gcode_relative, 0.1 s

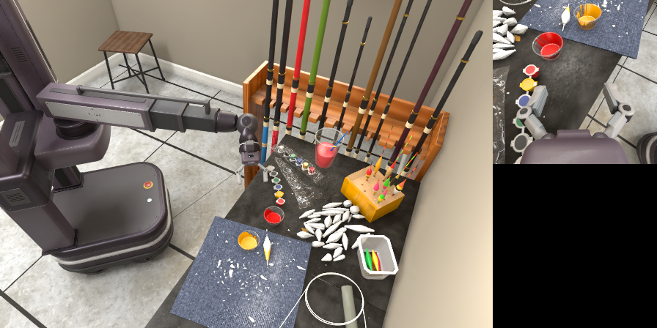R 609 -457 56, -14 -85 -50, -99 17 0, 70. Camera 428 -1068 841, 17 65 -74, 97 -26 -1

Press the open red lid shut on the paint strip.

G91 G1 X-14.8 Y11.2 Z0.5 A0.0 B0.0 C0.0 S70.0
